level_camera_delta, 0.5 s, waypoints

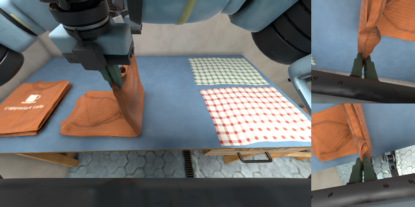R -99 173 203, 0 99 13, 100 1 -5, 5. L -98 184 406, 1 97 24, -100 0 4, 7. Base. Head 0 52. Camera 1254, 0 78 62, 100 0 0

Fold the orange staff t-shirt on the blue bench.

R501500499500500500495 L502501501500500500499 E499499
